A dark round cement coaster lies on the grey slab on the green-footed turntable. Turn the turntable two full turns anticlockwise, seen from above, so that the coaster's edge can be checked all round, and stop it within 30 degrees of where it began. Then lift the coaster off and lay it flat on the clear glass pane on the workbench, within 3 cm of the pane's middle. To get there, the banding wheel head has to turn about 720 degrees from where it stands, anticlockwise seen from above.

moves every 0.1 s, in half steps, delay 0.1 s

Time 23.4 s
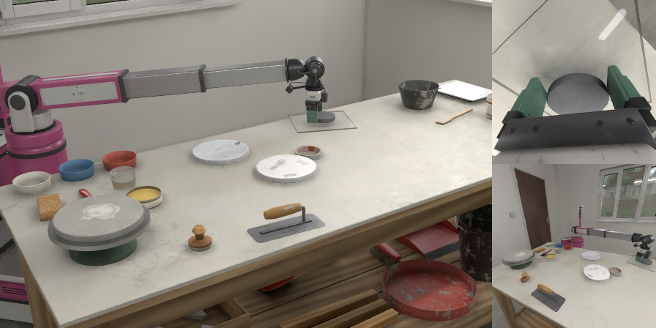C523 R558700829500600500527500596089e533652830

R500506497
R500506497
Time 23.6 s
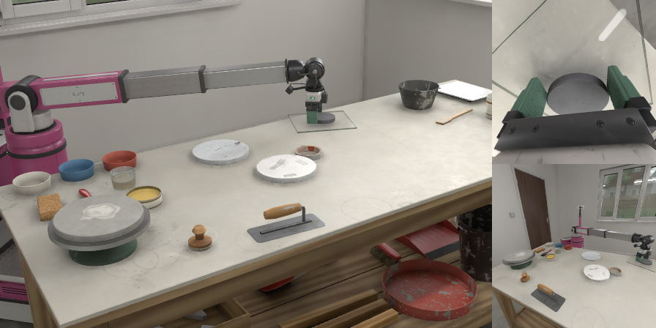C523 R558701829500600500527500596089e533653830

R500506500
R500496500
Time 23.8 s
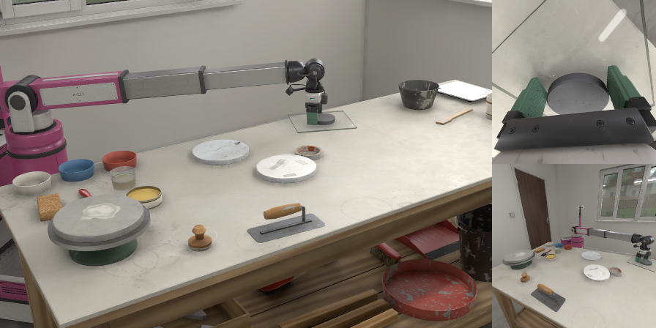C523 R558701828500600500527500596089e533654830

hold
hold
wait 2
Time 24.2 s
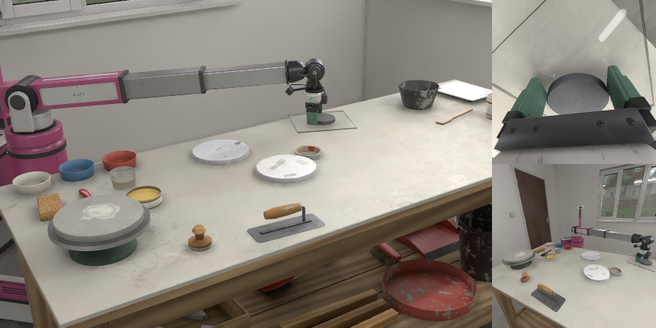C523 R558701829500600500527500596089e533654830

hold
R500496500500500500510
R500498500
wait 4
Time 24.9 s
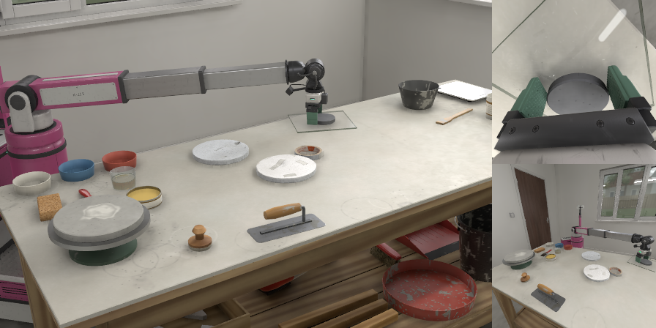C523 R558701829500600500527500596089e533654830

hold
R499494499
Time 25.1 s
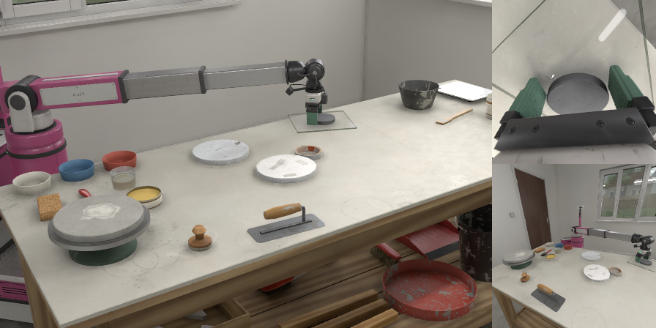C523 R558701829500600500527500596094e533654830

R499486499
R500472500
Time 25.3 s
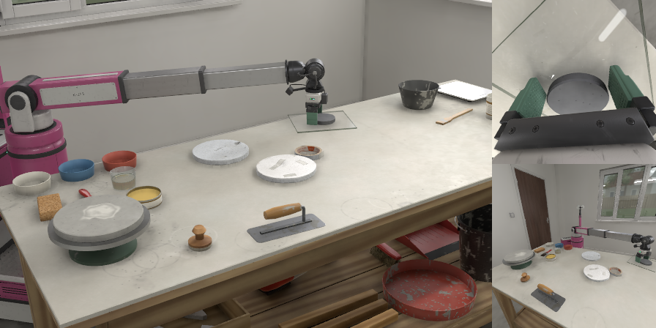C523 R558701829500600500527500596094e533654830

R501456499
R501438499
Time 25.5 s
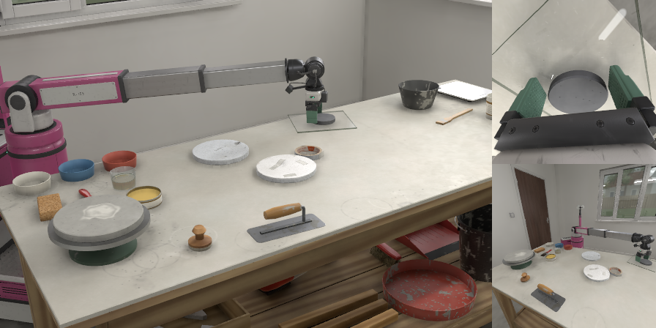C523 R558699829500600500527500596094e533652830

R499422499
R499416499
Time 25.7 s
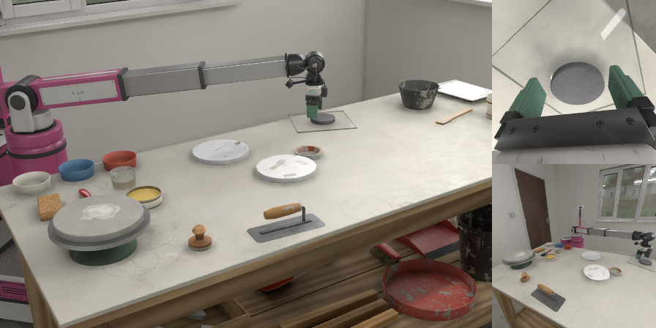C523 R558693828500600500527500596094e533646830

R500420500
R501436499
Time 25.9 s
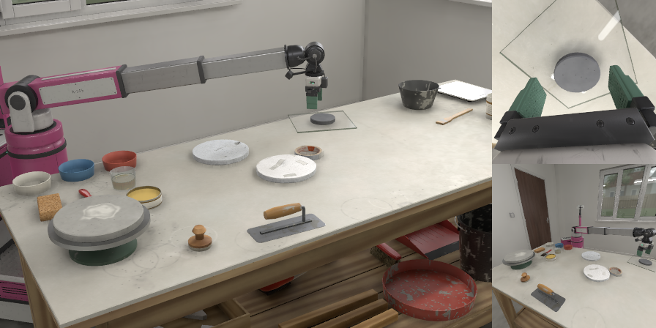C523 R558684829500600500527500596094e533638830

R500456500
R499476499
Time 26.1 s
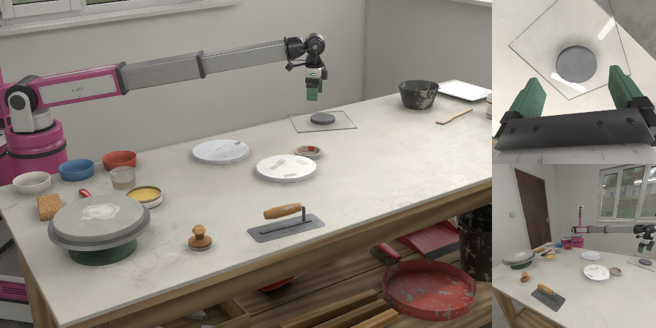C523 R558677829500600500527500596094e533632830

hold
hold
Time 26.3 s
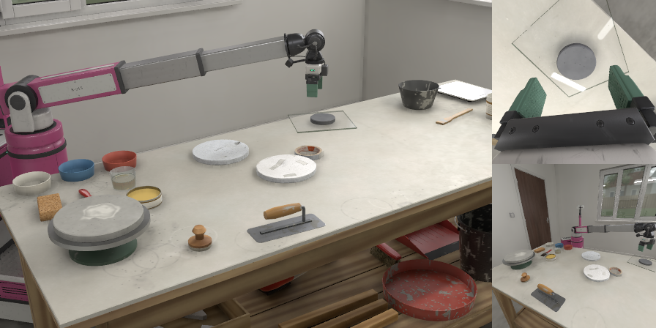C523 R558674829500600500527500596094e533629830

hold
hold
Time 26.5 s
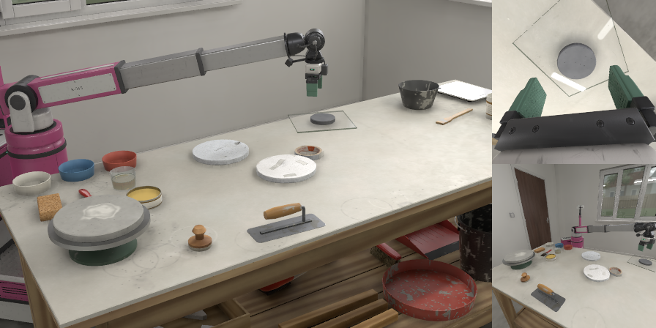C523 R558674829500600500527500596094e533629830

hold
hold
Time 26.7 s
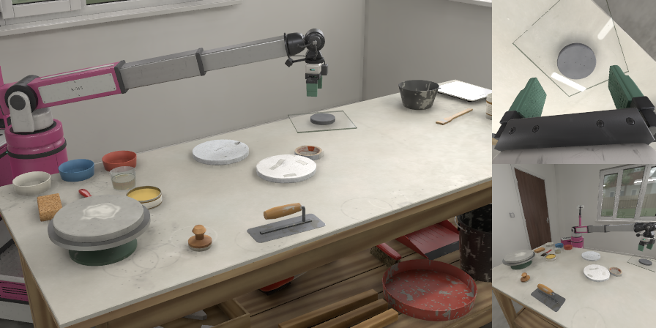C523 R558674829500600500527500596094e533629830

hold
hold
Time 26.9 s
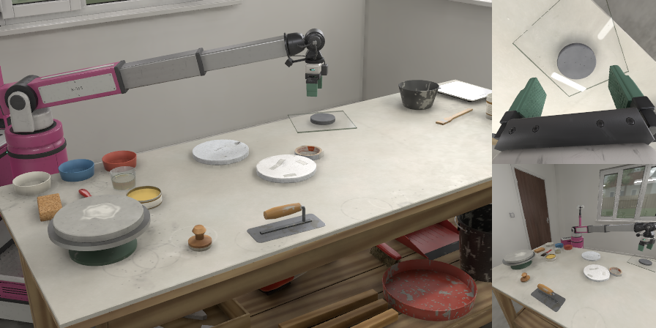C523 R558674829500600500527500596094e533629830

hold
hold
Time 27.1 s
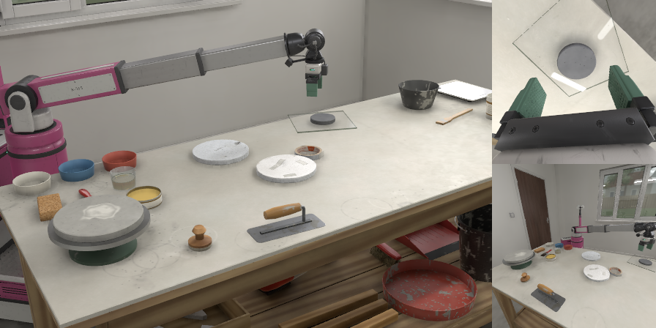C523 R558674829500600500527500596094e533629830

done
